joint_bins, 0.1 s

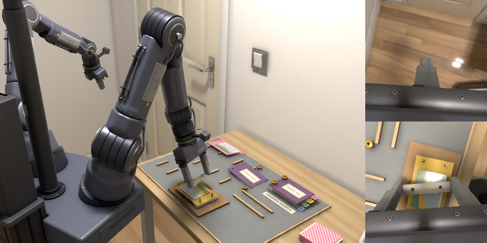R joints -14 24 -24 135 -62 36 -37, 301 -321 88, -3 -36 -93, -100 9 0, 84. L joints 5 27 -5 94 146 -34 -4, 569 338 193, 41 12 -90, -20 -96 -21, 0. Torso joints 533. Base. Camera -619 -853 805, 76 49 -44, 53 -85 -2

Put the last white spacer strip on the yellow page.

133 129 124 127 131 126 133 174 128 128 128 128 128 128 128 1 128 128 128 128
